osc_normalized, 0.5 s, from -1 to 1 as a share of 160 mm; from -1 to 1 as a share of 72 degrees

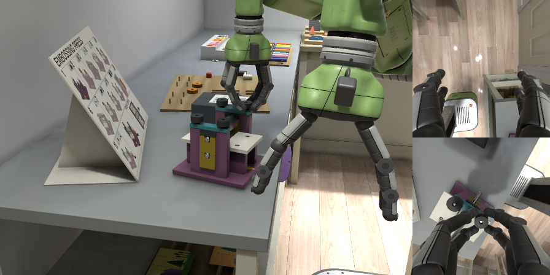R 398 184 936, 0 -1 -100, -91 -41 0, 9, tips 19 -12 147, 18 13 146, -18 13 147, -18 -12 146. L 246 629 969, 8 23 -97, 99 -7 7, 126, tips 18 74 147, 18 -74 147, -18 -74 147, -18 74 147. Base. Camera 276 1134 1229, 20 -91 -36, -98 -22 0

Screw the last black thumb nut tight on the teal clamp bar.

[0.000, 0.001, 0.003, 0.000, 0.004, 0.822, 0.85, 0.000, 0.000, 0.000, 0.000, 0.000, 0.000, 0.000, 0.000, 0.000, 0.000, 0.000, 0.000, 0.000, 0.000, 0.000, 0.000, 0.000, 0.000, -1.00, 0.000, 0.000, 0.000, 0.000, 0.000, 0.000, 0.000, 0.000, 0.000, 0.000, 0.000, 0.000, 0.000, 0.000, 0.000]
